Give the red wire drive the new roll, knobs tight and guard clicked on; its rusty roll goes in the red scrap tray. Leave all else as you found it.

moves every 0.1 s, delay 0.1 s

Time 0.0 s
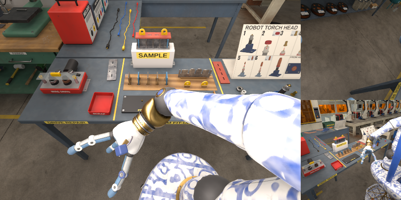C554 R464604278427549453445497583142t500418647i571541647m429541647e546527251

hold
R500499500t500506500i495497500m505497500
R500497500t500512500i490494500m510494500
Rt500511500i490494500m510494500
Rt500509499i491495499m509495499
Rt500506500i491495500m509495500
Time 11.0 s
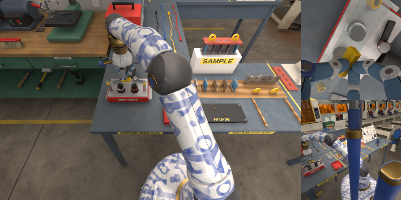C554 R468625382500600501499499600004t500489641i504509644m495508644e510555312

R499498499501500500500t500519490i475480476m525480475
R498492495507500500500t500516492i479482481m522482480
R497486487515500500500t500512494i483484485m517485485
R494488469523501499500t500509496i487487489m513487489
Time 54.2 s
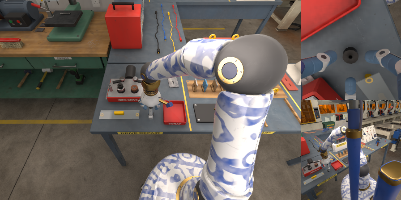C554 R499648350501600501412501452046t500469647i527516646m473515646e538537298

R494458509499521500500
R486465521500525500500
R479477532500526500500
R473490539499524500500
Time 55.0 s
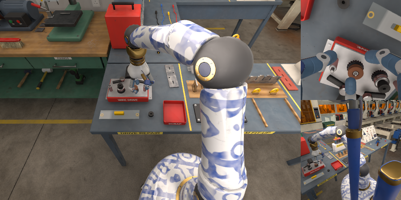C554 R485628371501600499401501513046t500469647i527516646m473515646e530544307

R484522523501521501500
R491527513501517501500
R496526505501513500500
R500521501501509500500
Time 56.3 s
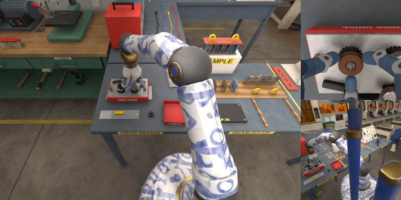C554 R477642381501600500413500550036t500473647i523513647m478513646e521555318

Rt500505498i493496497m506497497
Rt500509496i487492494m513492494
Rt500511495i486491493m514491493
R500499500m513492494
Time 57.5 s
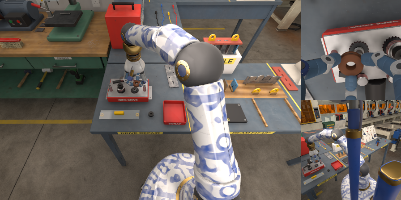C554 R483631378500600500423500563031t500476646i521512646m481511646e524549313

R549498472499521500500
R549499472499521500500
R549499473499520500500
R549499473499520500500
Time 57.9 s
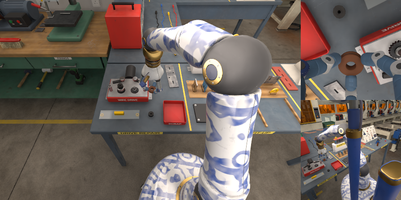C554 R506630365500600500448500586031t500476646i521512646m481511646e535536296

R548501473499521500500
R545505475499521499500
R538515479499522499500
R528526485500521499500
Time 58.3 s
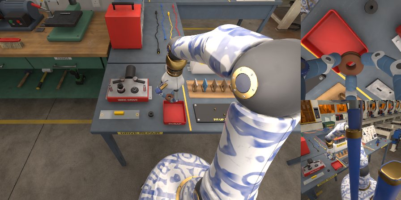C554 R523632356500600500473500596031t500476646i521512646m481511646e539532287

R515532492500518500500
R506532497500515500500
R502527499499511500500
R500519500500507499500
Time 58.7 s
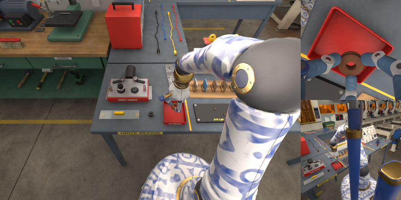C554 R529646353500600499500501600031t500476646i521512646m481511646e540533290

R500509500
R500502499500501500500
hold
hold
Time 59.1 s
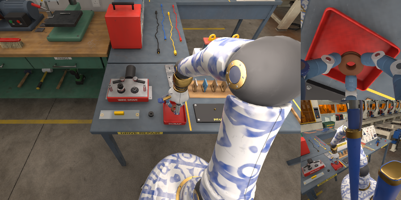C554 R529649353500600500503500600031t500476646i521512646m481511646e539534292

R499506499i482487490
R498513498
R499516499
R500514499501500500500
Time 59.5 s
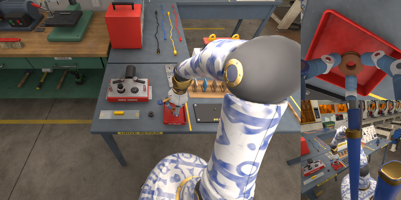C554 R529653352500600500503500600031t500476646i521512646m481511646e539535294

R500512499
R500509499
R500506500
R500502500
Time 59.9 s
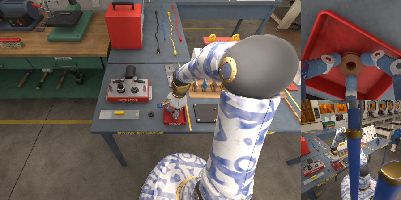C554 R529657352500600500503500600031t500476646i521512646m481511646e539536296

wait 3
Rt500512495i485490493m512492494
Rt500504498i495497498m504497498
Rt500499500i501500500m500501500
Rt500499500i501501500m499501500
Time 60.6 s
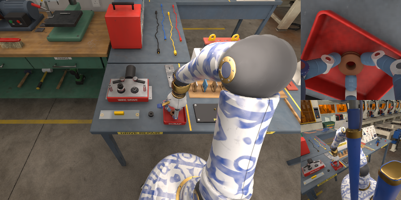C554 R529658352500600500503500600032t500475646i522512646m480511646e539536297

Rt500499500i501501500m499501500
Rt500498500i501501500m498501500
Rt500498500i502501500
hold
R500498500m497501500
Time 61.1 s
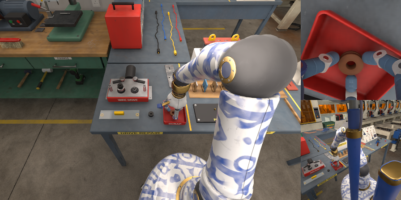C554 R529658352500600500503500600038t500472646i524514647m478513646e539536297

R500490500
R500480500t500499500m497501500
R500471500
R502464501
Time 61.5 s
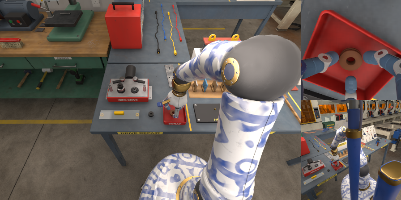C554 R528652352500600501503499600041t500471646i525514647m475514646e539534292

R509460506503501500500
R518459513508502501500
R529466521513504500500
R538474528517505499500
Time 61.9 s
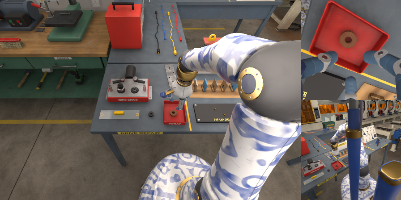C554 R534635356499600509505492599042t500471646i525514647m475514646e541530281

R543478532519506499500
R544478533520506498500
R544479532520507496500
R543479532520507496500
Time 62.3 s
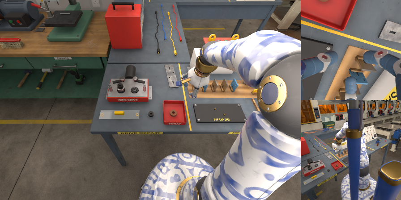C554 R551625370503594535513465593042t500471646i525514647m475514646e544529277

R542479531520506495500
R541480530519506495500
R535483526516505495500
R529487522513505496500
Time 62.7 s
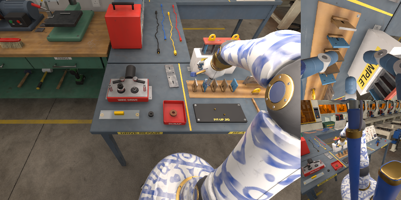C554 R569616384512581558518441579042t500471646i525514647m475514646e546529277

R521490516510504497500
R515493511508502497500
R508496506505501498500
hold
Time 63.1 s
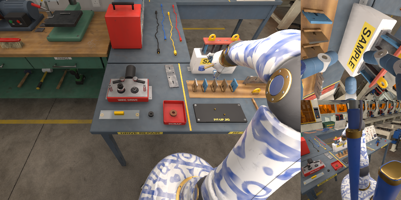C554 R577612390518573566519431570042t500471646i525514647m475514646e547529279

hold
hold
B501498500
R500500500 B502491500
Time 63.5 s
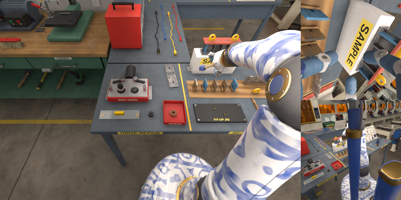C554 R578612391519571568519430569042t500471646i525514647m475514646e547529279

B504481500
B507470500
B509460500
B511452501
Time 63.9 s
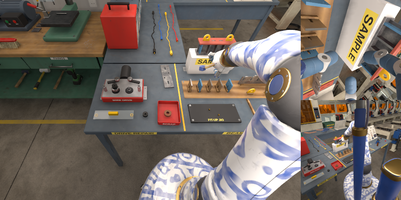C554 R578612391519571568519430569042t500471646i525514647m475514646e545529279

B512446501
B513440500
B514436500
B515434501
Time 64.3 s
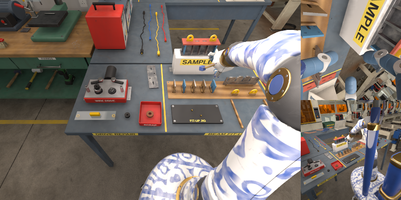C554 R577612391519571568519430569042t500471646i525514647m475514646e547529279

B515434501
B515435500
B514438500
B513442500
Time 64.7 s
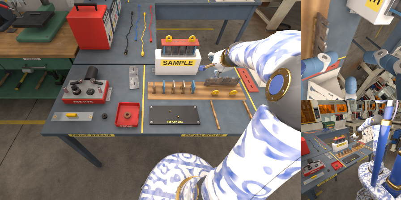C554 R577612391519571568519430569042t500471646i525514647m475514646e546530279

B511448500
B510456501
B508465501
B506475500
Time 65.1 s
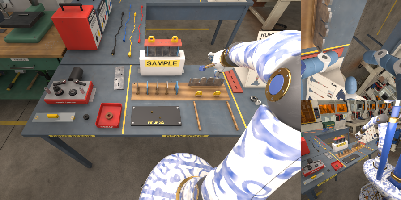C554 R577612391518571568519430569042t500471646i525514647m475514646e544530279

B503485500
hold
hold
hold
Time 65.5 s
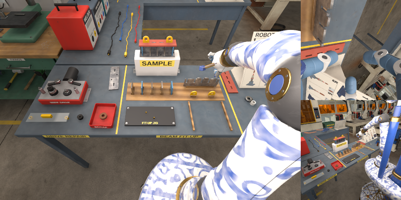C554 R577612391518571568519430569042t500471646i525514647m475514646e547530279

hold
R507502498498501500500
R514504497496503501500
R525507494493505502500
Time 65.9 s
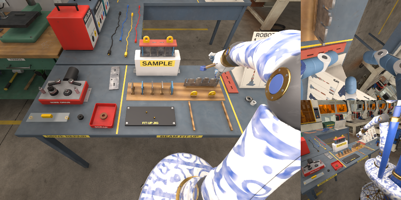C554 R580613390519573565520432570042t500471646i525514647m475514646e547530280

R536510492490506503500
R546514489487508504500
R553516488485510505500
R555516487484510506500
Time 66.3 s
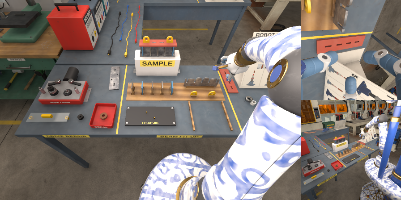C554 R599619385521585549532447578042t500471646i525514647m475514646e553533288

R556517487485510507500
R556517487486510507500
R556517488486510508500
R553520488486510509500
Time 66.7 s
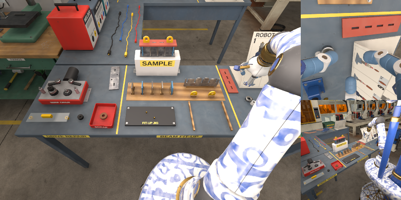C554 R619625380518594529547466582042t500471646i525514647m475514646e562539297

R548524489487511509500
R532531493487510510500
R516537497488508510500
R506537500491506507500
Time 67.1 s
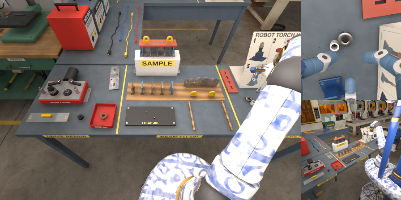C554 R636639375504600506563493578042t500471646i525514647m475514646e580560313

R502531500494504504500
R500523500
R500517501
R500509500500500500500
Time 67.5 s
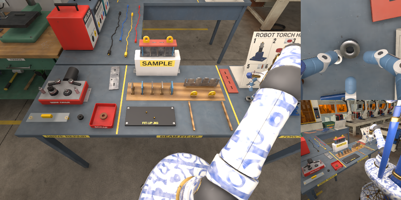C554 R637650376500600500566500575042t500471646i525514647m475514646e584568317

hold
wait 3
Rt500497500i503502500m497502500
R498501501
R497503501t500497500i503502500
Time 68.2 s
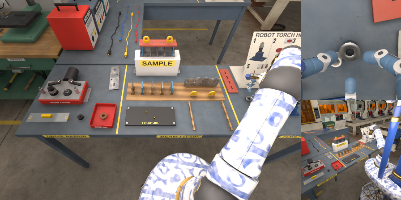C554 R636651375500600500566500575043t500470646i526515647m474515646e584568317

R497504501
R498503500
R497503500
R497503500
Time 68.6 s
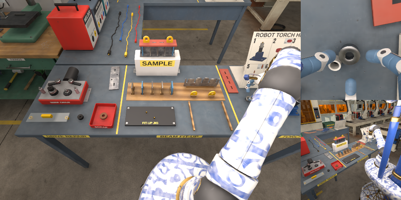C554 R635652376500600500566500575049t500467646i529516647m472516646e583568317

R497504500
R497504500
R498504501
R499504500
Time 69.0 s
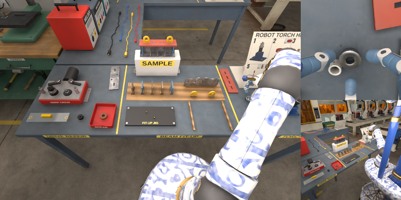C554 R634654376500600500566500575049t500467646i529516647m472516646e583568317

R500504500
R500504500
R500504500
R500505500
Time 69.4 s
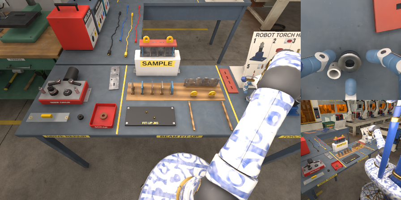C554 R634656376500600500566500575049t500467646i529516647m472516646e583569318

R500504500
R500504500
R500504500
R500504500
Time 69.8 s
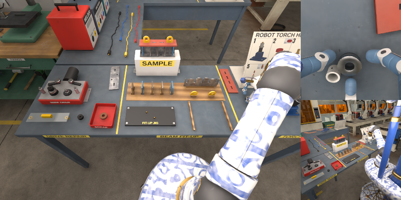C554 R634658376500600500566500575049t500467646i529516647m472516646e583569318

R500503500
R500503499
R500503499
R500500500
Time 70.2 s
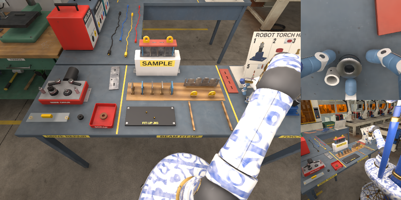C554 R634659376500600500566500575049t500467646i529517646m472516646e583570318

hold
hold
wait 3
R500500499t500503500i498498500m502499500
Rt500508500i493496500m507496500
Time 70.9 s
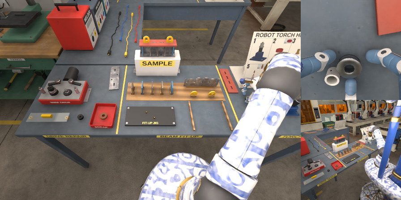C554 R634659376500600500566500575049t500468646i528516646m472516646e583570318

Rt500508500i493496500
Rt500504499i494497499m505497499
Rt500509497i487493495m513493495
Rt500511496i486492494m514492494
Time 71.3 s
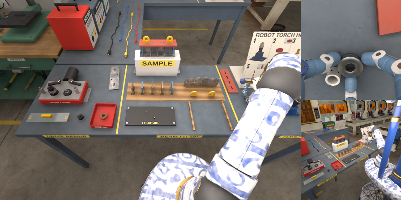C554 R634659376500600500566500575032t500475646i521512645m479512645e583570318

R500497500t500508497i491495496m510494496
R500489500t500509496i489494495m511493495
R500480500
R500469500
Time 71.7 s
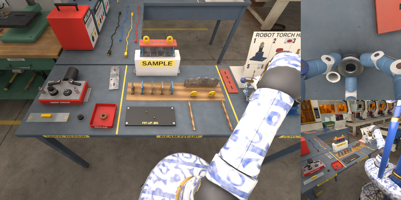C554 R634655376500600500566500575031t500476645i520512645m480512645e583568318

R498461501501499500500i488493495m512492495
R489457503502497499500t500511495i486492493m514491493
R477459505504495497500t500512495i484491492m516490492
R462467508508492494500t500513494m517490491
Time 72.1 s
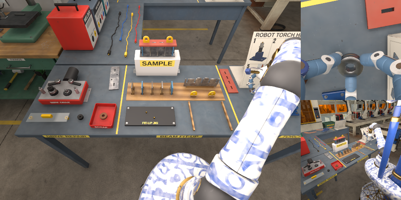C554 R629638377502600503562496578030t500476645i520511645m480512645e577559313

R452476510511490492500
R446481511512488492500
R445483512512488493500
R445483512512488494500
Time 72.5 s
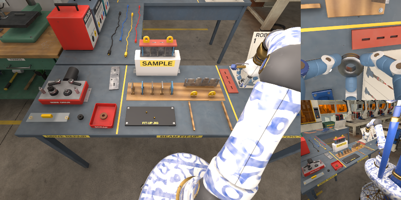C554 R608629382512597522547475585030t500477645i520511645m480512645e562542302

R446483511513488494500
R446483511513488494500
R446484512513488495500
R446484512514488496500
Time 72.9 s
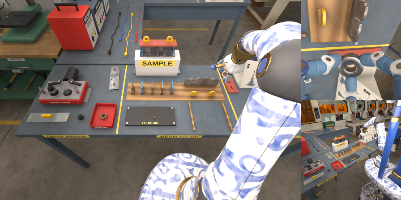C554 R588623387515591540532458585030t500477645i520511645m480512645e553536294

R447484512514488496500t500513495i483491492m516489492
R449484511513489497500
R452486511512489498500
R460488509511491499500
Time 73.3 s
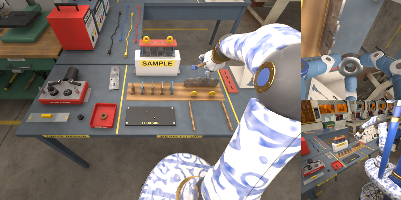C554 R563616393510579561513438578030t500476645i519511645m480511645e545531283

R468490507509493499500
R477493505507494499500
R484496503504496500500
R493497502502498500500
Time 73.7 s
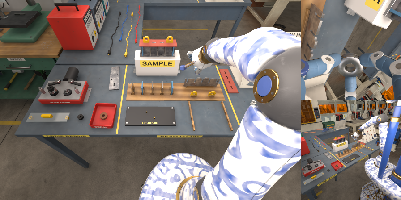C554 R552613396506572569506431572030t500476645i519511645m479511645e543530281

R497498501
hold
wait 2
B499503500
B499509500
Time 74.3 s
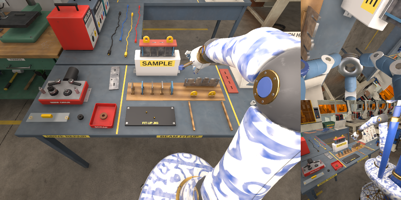C554 R551612396505572570505430571030t500476645i519511645m479511645e543530280

B498516500
R499500500i485491492 B497521500
B495526500
B495531500
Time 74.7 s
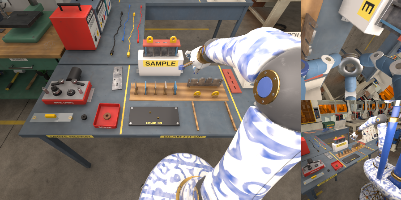C554 R552612396505572570505430571030t500476645i519511645m480511645e542530280

B494536499
B494540499
B493544500
B492546500
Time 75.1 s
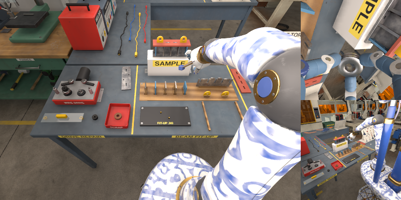C554 R552612396505572570505430571030t500476646i519511645m480511645e541530281

B492548500
B492549499
B492550499
B492550500
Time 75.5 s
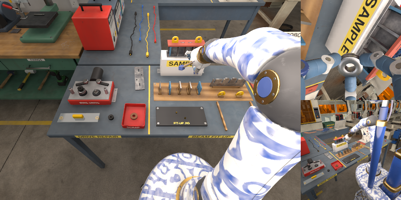C554 R552612396505572570505430571030t500476646i519511645m480511645e541530280

B492548500
B492546500
B493544499
B494541500
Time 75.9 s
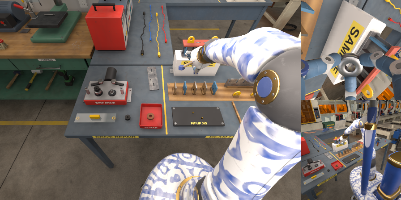C554 R552612396505572570505430571030t500476646i519511645m480511645e541530280

B494536500
B495532500
B495527499
B496522500
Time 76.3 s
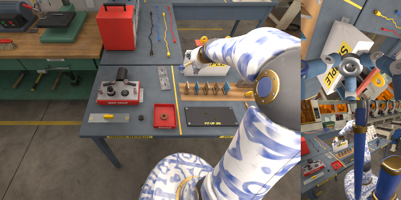C554 R552612396505572570505430571030t500476646i519511645m480511645e542530281

B497516500
B499510500
hold
hold
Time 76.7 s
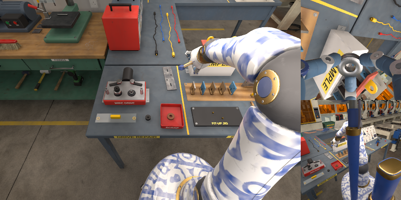C554 R552612396505572570505430571030t500476646i519511645m480511645e543530280

hold
hold
hold
R494500498499500501500
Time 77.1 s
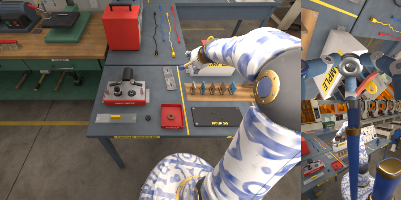C554 R552612396505572570505430571030t500476646i519511645m480511645e543530280

R487500497497499502500
R475500494494498503500
R463500491492497505500
R451500488490497506500
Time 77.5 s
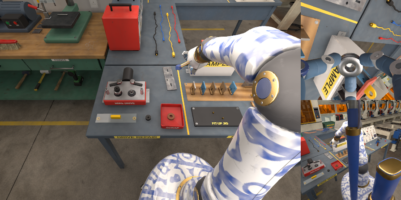C554 R546613394502575566506434575030t500476646i519511645m480511645e542530280

R444501487487497506500
R441501487486497506500
R440501486486497505500
R440501486486497504500
